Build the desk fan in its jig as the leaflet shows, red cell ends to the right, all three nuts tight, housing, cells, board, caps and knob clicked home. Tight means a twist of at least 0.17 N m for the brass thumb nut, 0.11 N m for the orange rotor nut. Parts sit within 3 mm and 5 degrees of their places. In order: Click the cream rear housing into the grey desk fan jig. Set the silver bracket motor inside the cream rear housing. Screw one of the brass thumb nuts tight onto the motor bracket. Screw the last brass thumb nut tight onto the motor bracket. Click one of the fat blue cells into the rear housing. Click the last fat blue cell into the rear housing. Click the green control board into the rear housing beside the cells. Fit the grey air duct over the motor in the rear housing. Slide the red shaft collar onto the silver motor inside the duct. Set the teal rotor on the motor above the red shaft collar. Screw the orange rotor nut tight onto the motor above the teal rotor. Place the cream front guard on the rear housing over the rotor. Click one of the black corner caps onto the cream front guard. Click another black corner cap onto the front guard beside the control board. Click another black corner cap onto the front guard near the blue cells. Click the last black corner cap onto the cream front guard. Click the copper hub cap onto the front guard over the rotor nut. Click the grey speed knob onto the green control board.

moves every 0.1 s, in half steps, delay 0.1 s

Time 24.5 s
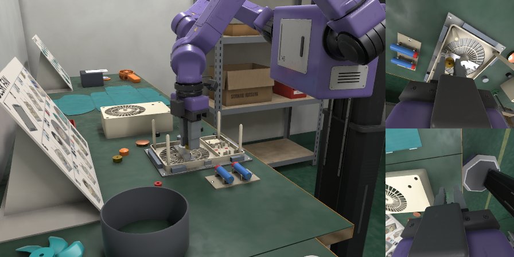C519 R494565544500600500591500542022e530486616 L498580445500600500440500580024e552461454

L500510498
L502514498
L500512498
L500512500
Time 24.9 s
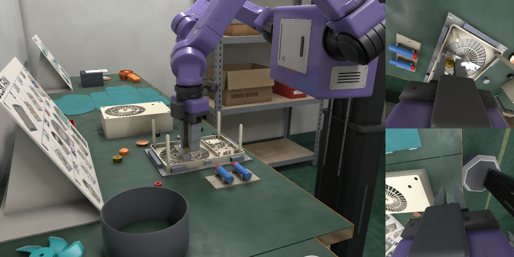C519 R494565544500600500591500542022e530486616 L498582445500600500440500580024e551462454

L500510500
L500512500
L500512500
L500512500
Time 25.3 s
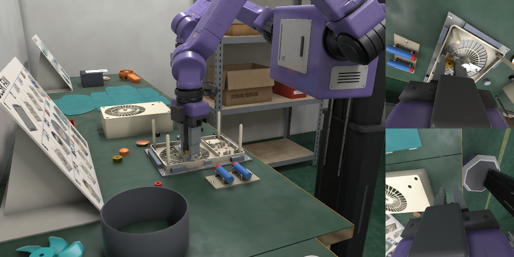C519 R494565545500600500591500542022e530486616 L498584445500600500440500580024e550463454

L500510500
L500510500
hold
hold
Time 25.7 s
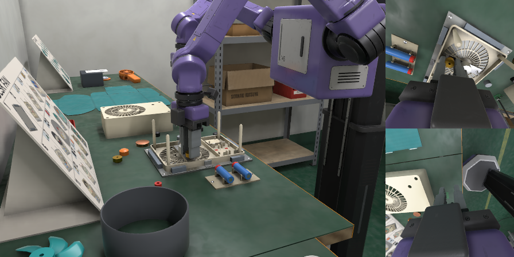C519 R494565545500600500591500542022e530486616 L498585445500600500440500580024e549464454

hold
L500504500500548500500
L500504500500596500500
L500504500500632500500
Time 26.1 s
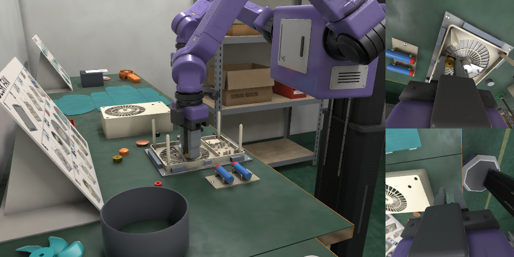C519 R494565545500600500591500542022e530486616 L498585445500600500460500591024e549464451

L500504500502642500500
L500504500502644500500
L500504500502646500500
L500504500502646500500
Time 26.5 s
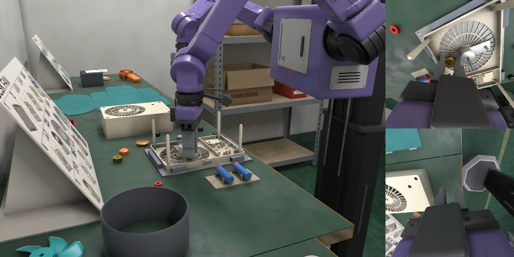C519 R494565545500600500591500542022e530486616 L498585445500600500542500591024e550464440

L500504500500646500500
L500504500500646500500
L500504500502646500500
L500502500502646500500
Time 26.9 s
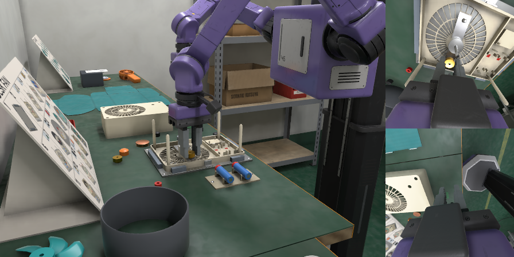C519 R494565545500600500591500542022e530486616 L498585445500600500596500527024e551467428

L500502500500646500500
L500502500500646500500
L502502500500646500500
L502502500500646498500
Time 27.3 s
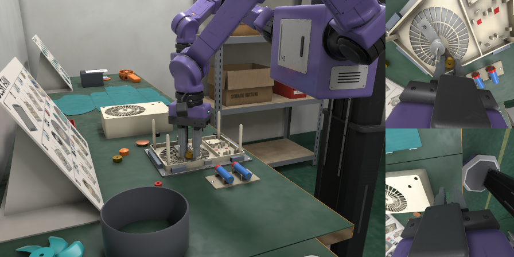C519 R494565545500600500591500542022e530486616 L498585445500600500583500444024e552472417

L500502500500638498500
L500502500500596500500
L500502500500550500500
hold
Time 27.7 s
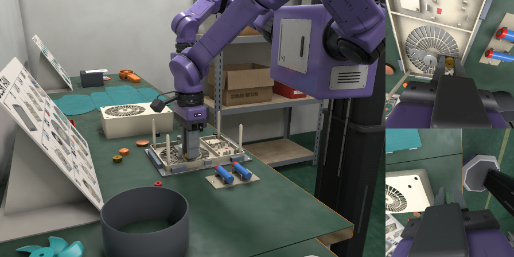C519 R494565544500600500591500542022e530486616 L498585445500600500534500406024e553478409

hold
hold
L500502500500500500510
L500502500500500500507
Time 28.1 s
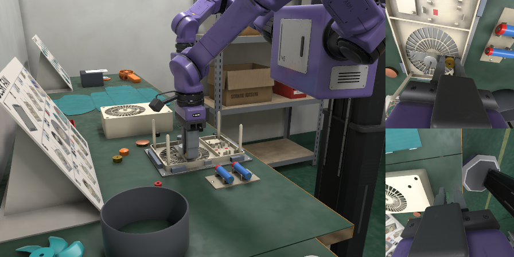C519 R494565545500600500591500542022e530486616 L498585445500600500533500405032e553478409

hold
hold
L502500500500492500500
L502500500500452500500
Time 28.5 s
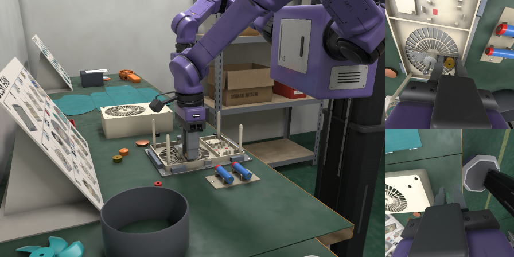C519 R494565544500600500591500542022e530486616 L498585445500600500533500406031e553478409

L502500500500406500500
L500500500500372500500
L500498500500360500500
L500498500500358500500
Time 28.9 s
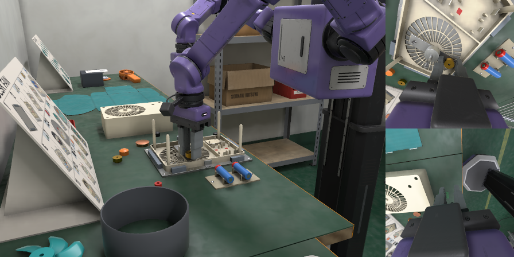C519 R494565545500600500591500542022e530486616 L498586445500600500583500445031e552472417

L500500500500358500500
L500500500500358500500
L500500500500358500500
L498498500500358500500
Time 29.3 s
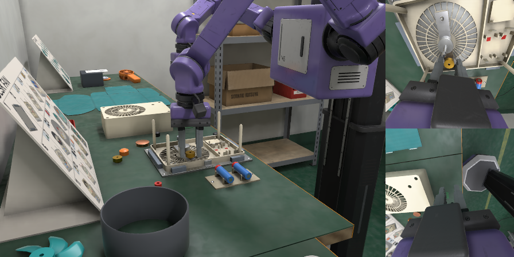C519 R494565544500600500591500542022e530486616 L498586445500600500596500527031e551467429

L500500500500358500500
L500500500500358500500
L500500500500358498500
L500500500500358498500
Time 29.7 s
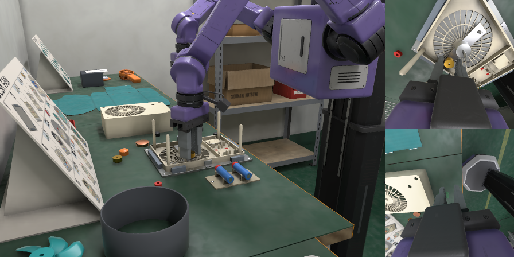C519 R494565545500600500591500542022e530486616 L498586445500600500543500590031e549464441

L500498500500358500500
L500500500500358500500
L500500500500358500500
L500500500500358500500
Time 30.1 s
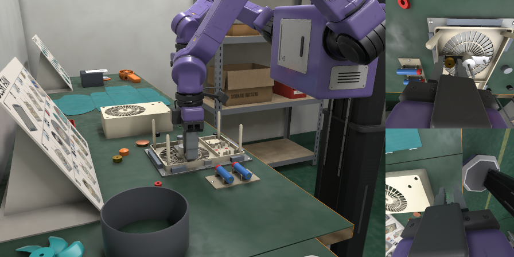C519 R494565545500600500591500542022e530486616 L498585445500600500470500595031e549464450

L500500500500356500500e499504539
L500500500500356500500e500502518
L500500500500358500500e499500504
L500500498500358500500e500500502
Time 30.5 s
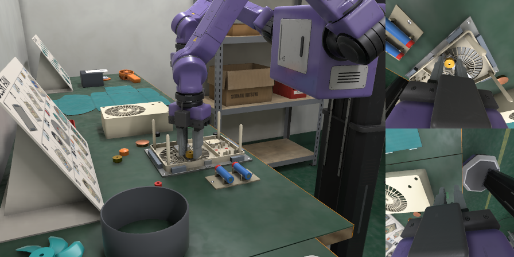C519 R494565545500600500591500542022e530486616 L498586445500600500404500529031e549465457

L500500498500366500500e500500502
L500500500500404500500
L500500500500450500495
hold
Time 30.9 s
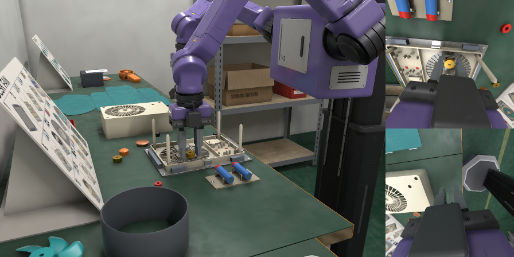C519 R494565545500600500591500542022e530486616 L498586445500600500406500467031e548465458

L500500500500498500495
hold
L500500500500500500495
hold
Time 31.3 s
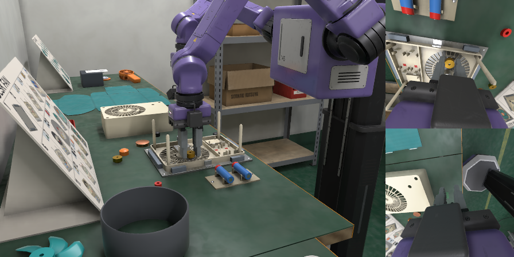C519 R494565544500600500591500542022e530486616 L498586445500600500406500466024e548465458

L500500500500508500495
L500500500500550500500
L500500500500596500495
L500500500500630500500e504492439
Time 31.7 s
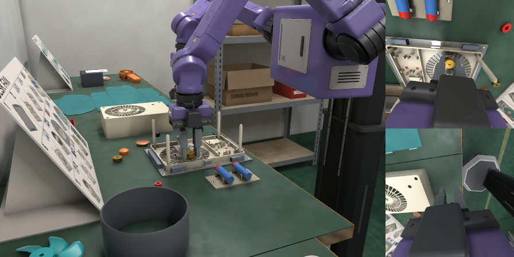C519 R494565545500600500591500542022e530486616 L498586445500600500401500490024e548465456

L500500500500642500500
L502500500502644500500
L502500500502646500500
L502500500500646498500
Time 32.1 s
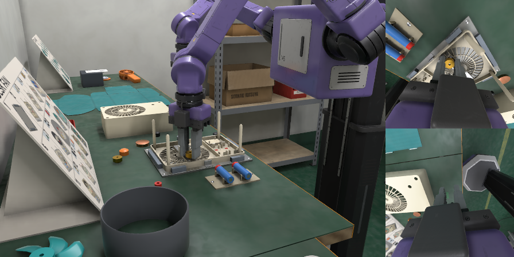C519 R494565545500600500591500542022e530486616 L498586445500600500427500569024e549464444

L502500500500646500500
L502500500500646498500
L502500500500644498500
L502498500500644498500e508524420
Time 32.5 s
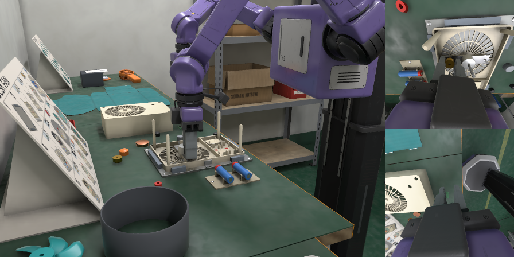C519 R494565545500600500591500542022e530486616 L498586445500600500507500600024e550466433

L502498500500644500500
L502498500502646500500
L502498500502646500500
L502498500500646500500
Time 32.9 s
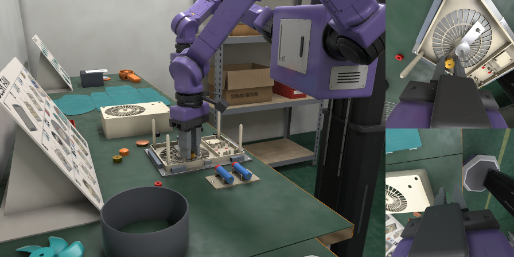C519 R494565544500600500591500542022e530486616 L498586445500600500574500567024e551469423

L502498500500646500500
L500498498500644500500e510546437
L500498498500644500500
L500498498500644500500
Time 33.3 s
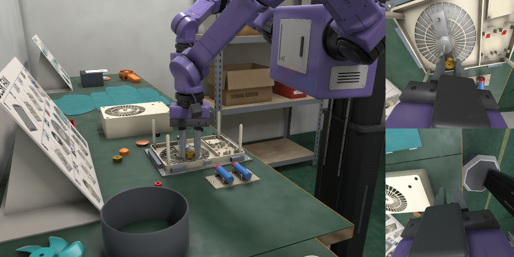C519 R494565545500600500591500542022e530486616 L498586445500600500597500476024e553478409

L500498498500646500500e511548453
L500498500500646500500
L500498500500646500500
L500498500500646500500e508544467
